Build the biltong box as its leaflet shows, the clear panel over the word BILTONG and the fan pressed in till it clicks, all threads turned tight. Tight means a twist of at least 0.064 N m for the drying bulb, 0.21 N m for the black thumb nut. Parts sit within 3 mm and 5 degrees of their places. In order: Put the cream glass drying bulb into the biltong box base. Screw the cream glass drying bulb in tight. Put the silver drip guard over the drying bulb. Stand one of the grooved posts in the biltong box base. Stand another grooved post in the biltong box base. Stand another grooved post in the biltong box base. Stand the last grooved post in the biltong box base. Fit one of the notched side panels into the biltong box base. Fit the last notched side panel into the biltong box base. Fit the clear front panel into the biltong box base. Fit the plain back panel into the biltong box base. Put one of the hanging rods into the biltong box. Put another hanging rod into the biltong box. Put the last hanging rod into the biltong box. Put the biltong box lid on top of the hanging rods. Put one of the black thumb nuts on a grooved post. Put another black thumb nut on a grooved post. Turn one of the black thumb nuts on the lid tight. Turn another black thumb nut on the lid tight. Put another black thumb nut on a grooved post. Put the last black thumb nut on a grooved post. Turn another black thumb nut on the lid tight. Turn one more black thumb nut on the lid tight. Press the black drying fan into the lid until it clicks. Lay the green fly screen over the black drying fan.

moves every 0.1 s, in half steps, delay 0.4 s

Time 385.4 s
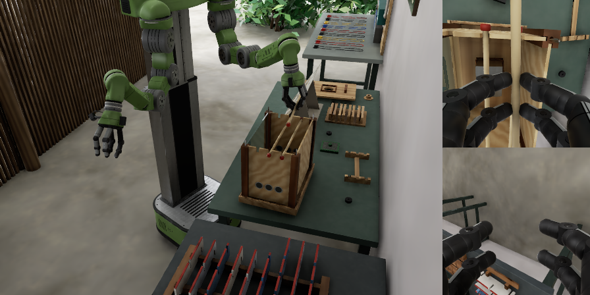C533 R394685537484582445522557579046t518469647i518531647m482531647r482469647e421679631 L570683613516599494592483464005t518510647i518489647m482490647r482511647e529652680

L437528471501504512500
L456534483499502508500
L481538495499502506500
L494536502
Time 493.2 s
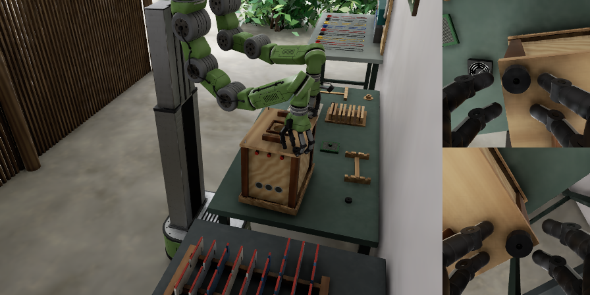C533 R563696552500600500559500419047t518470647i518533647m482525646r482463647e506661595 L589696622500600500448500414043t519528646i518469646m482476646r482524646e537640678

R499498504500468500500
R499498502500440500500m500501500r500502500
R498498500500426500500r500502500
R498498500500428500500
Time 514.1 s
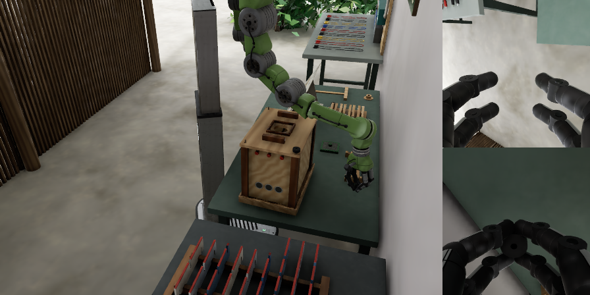C533 R628741551508599493436511576000t519491647i518506647m482505647r482490647e563662601 L574660846522582553469557424037t519526647i518473646m482474646r482526646e539664763

R482404447488504489500
R477404451486504491500
R473404454486504491500
R470402457486504491500
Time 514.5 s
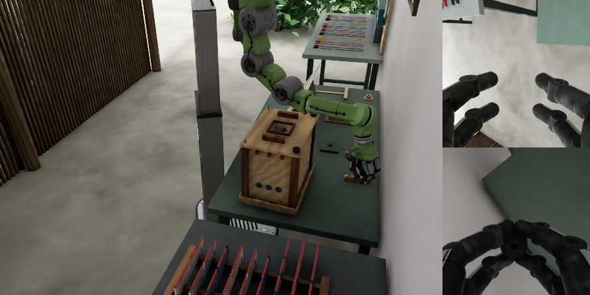C533 R628724539515598485439521576000t519491647i518506647m482505647r482490647e560659600 L574660846522582553469557424037t519526647i518473646m482474646r482526646e539664763

R467400461486504491500
R464402466486504491500
R461400470486504491500
R458402473486504491500
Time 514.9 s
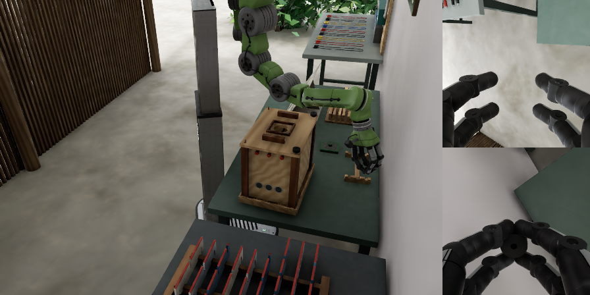C533 R623702527522594474444534575000t519491647i518506647m482505647r482490647e557655599 L574660846522582553469557424037t519526647i518473646m482474646r482526646e539664763

R456404477485506493500
R457410481487506493500
R464426487489504494500
R473448491493502496500
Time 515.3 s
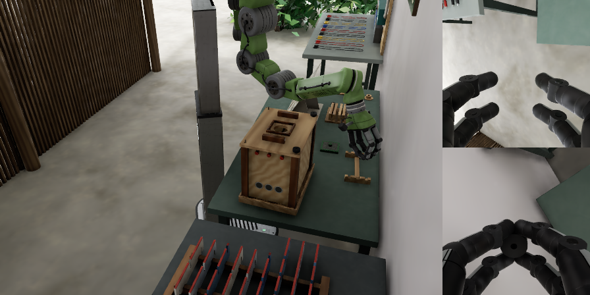C533 R617684521527590465448545573000t519491647i518506647m482505647r482490647e554652599 L574660846522582553469557424037t519526647i518473646m482474646r482526646e539664763

R485474495496502499500
R495488497498500500500
hold
hold
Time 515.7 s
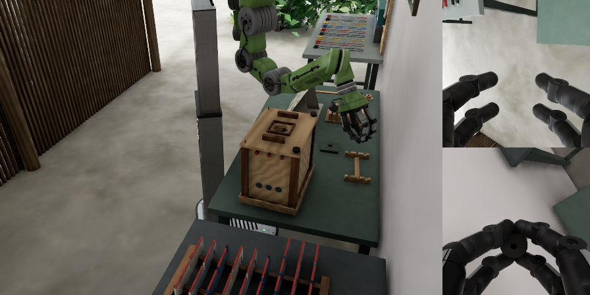C533 R608663516531583454454556569000t519491647i518505647m482505647r482490647e551649599 L574660846522582553469557424037t519526647i518473646m482474646r482526646e539664763

hold
hold
R496500499
hold
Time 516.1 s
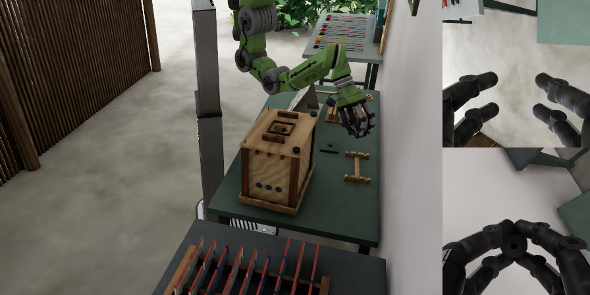C533 R607659515532582452454557568000t519491647i518505647m482505647r482490647e550648599 L574660846522582553469557424037t519526647i518473646m482474646r482526646e539664763

R496500499
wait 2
B501502496
B504507485
B509514469
B514521454
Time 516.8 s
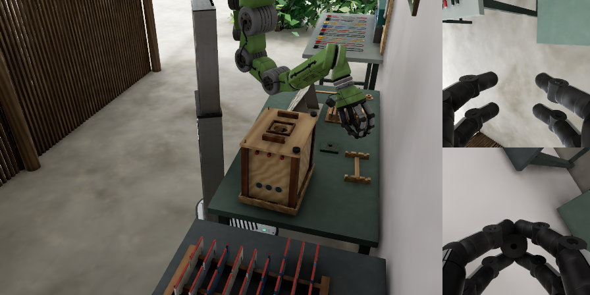C533 R607659515532582452454557568000t519491647i518505647m482505647r482490647e550649599 L574660846522582553469557424037t519526647i518473646m482474646r482526646e539664763

B518526441
B521530432
B522532427
B522533427
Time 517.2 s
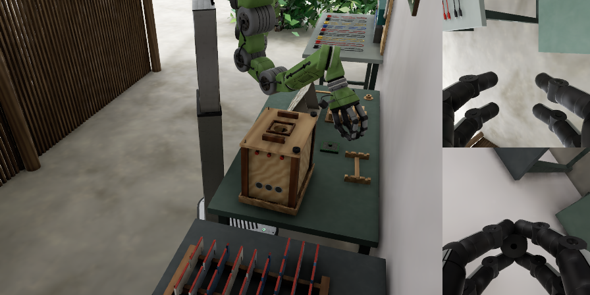C533 R598660513529582451458557571000t519491647i518505647m482505647r482490647e548649600 L585659844525582552465558426037t519526647i518473646m482474646r482526646e544664765

B521531430
B519527438
B515521451
B510515466
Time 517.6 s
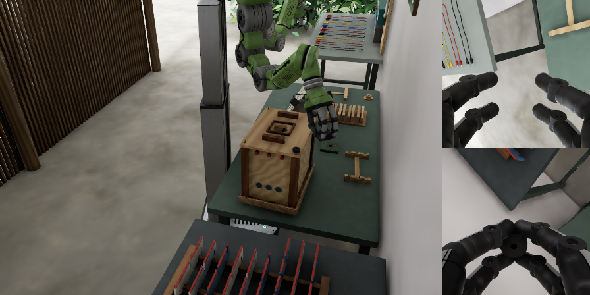C533 R575659512519582446473557577000t519491647i518505647m482505647r482490647e542649606 L625661840534582546451557434037t519526647i518473646m482474646r482526646e568664769

B505508482
hold
hold
hold
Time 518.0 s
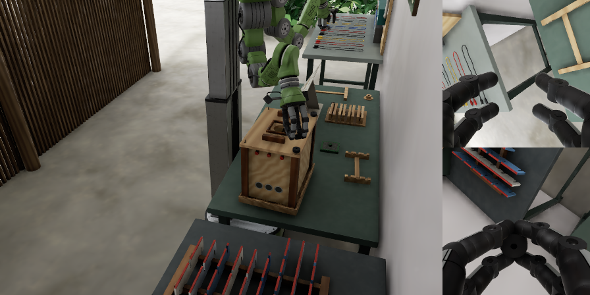C533 R556659514510582444485557580000t519491647i518505647m482505647r482490647e536649613 L656661831540582540441557442037t519526647i518473646m482474646r482526646e591664768

hold
hold
hold
hold
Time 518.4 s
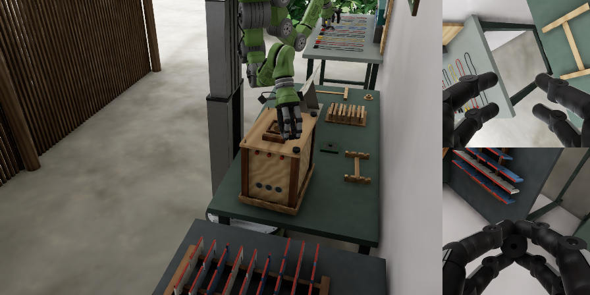C533 R551659514509582443487557581000t519491647i518505647m482505647r482490647e535649615 L661660828542582539440557444037t519526647i518473646m482474646r482526646e595664768

hold
hold
L503520495499506504500t500499500i500501500m500501500r500499500e504512499
L514548490498514511500t500497499i500504499m500504499r500496499
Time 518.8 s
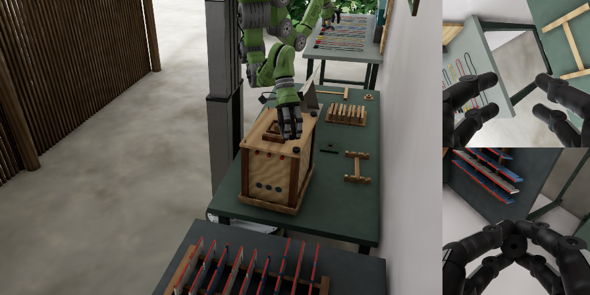C533 R552659515509582443487557581000t519491647i518505647m482505647r482490647e536649614 L661660828542582539440557444037t519526647i518473646m482474646r482526646e595664768

L525578486498522517500t500486496i500519494m500519494r500481494
L531592484498526519500t500499500i500501500m500501500r500499500
L530606478499528521500t500489497i500516495m500515495r500485495
L527606475497530521500t500505502i500493503m500493503r500508503
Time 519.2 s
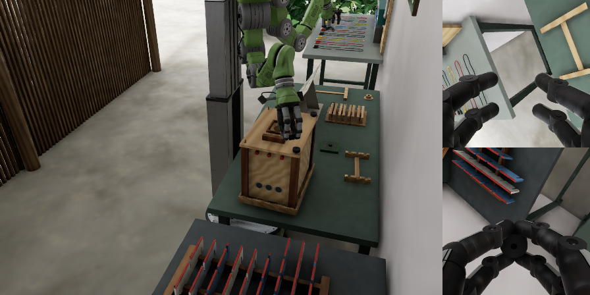C533 R551660515509582444487557581000t519491647i518505647m482505647r482490647e536649614 L662663827541583537437556446037t518526647i518474646m482474646r482526646e595665768

L522608470497532521500
L516606465496532519500
L513608462496532519500
L511606460496532519500
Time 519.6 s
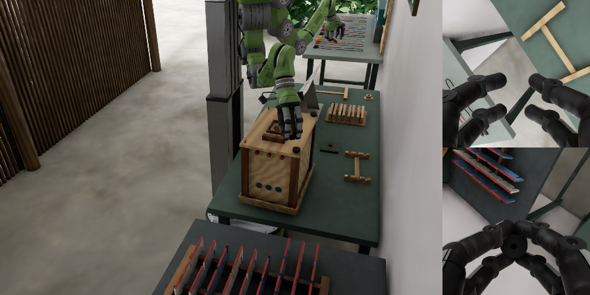C533 R552660515509582444487557581000t519491647i518505647m482505647r482490647e536649614 L667680824536588530423546456021t518519645i518482644m482482644r482517644e595669765

L506606457494534520500m500499500
L501604454494534518500
L497602451494534518500
L492600449494534518500
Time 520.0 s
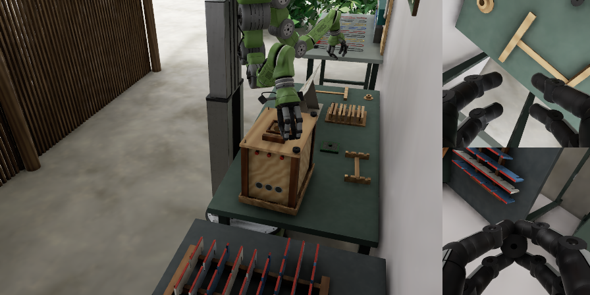C533 R551659515509582444487557581000t519491647i518505647m482505647r482490647e536649614 L671706816526594520408530477029t518522646i518478646m482478646r482523646e595671762

L487596446494534516500
L482596443494534516500
L476592442492532516500
L474586444492532516500
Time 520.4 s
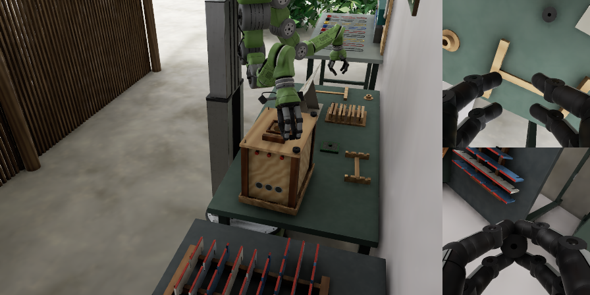C533 R551659515509582444487557581000t519491647i518505647m482505647r482490647e536649614 L672728806516598511401516499029t518523646i518478646m482477646r482523646e596673759

L475568455493526512500
L482548467496518507500
L488524484497510503500
hold
